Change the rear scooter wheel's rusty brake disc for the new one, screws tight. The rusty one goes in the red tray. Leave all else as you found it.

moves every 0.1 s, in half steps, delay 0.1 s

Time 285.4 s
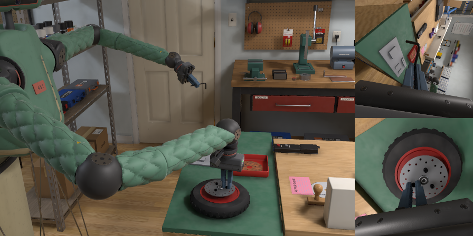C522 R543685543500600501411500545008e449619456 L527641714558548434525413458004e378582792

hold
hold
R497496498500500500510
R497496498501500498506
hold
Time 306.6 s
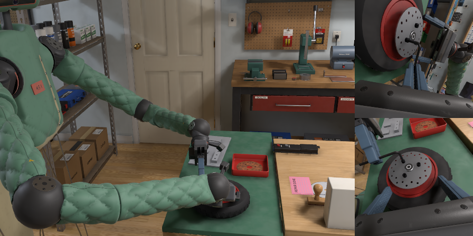C522 R535688532514565575598500482110e422619430 L521678549498550413498413450004e454666702

L498484499
L496480488498498499500
L493482474498496499500
L490488460500496500500
L491494456500496500500
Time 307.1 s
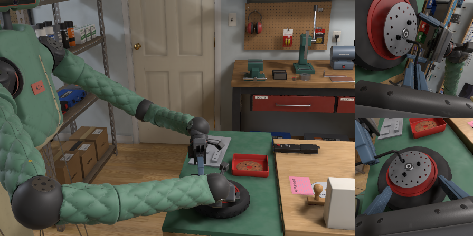C522 R535688532514565575598500482110e422619430 L520674544500550413499413450004e456665700

L493498464500494500500
L494500477
L497500491498498499500
hold
hold
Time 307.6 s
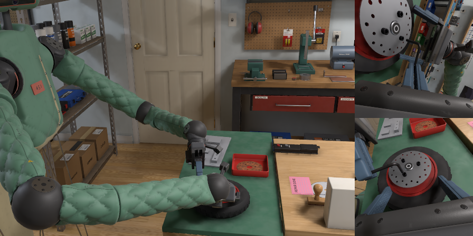C522 R535688532514565575598500482110e422619430 L519675537503550413501413450004e457666694

hold
L500504500500490500500
L501508496503482499500
L499508497503486499500
L500506500
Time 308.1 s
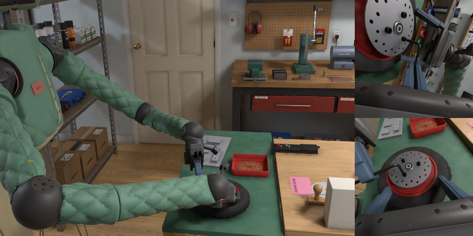C522 R535688532514565575598500482110e422619430 L519676536511551414505414450004e456668694

L498508503500500500500
L498506503500504500500
L498504506500510500500
L498502511500516500500
L498500511500516500500
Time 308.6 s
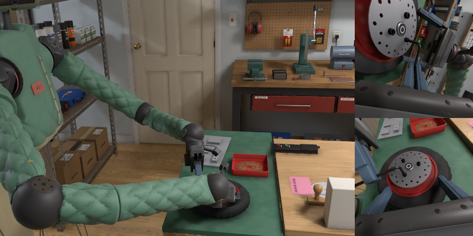C522 R535688532514565575598500482110e422619430 L519678537506551414502414449004e456668694

L499498509500514500500e512488496
L498500506500508500500
hold
hold
L499500509500512500500
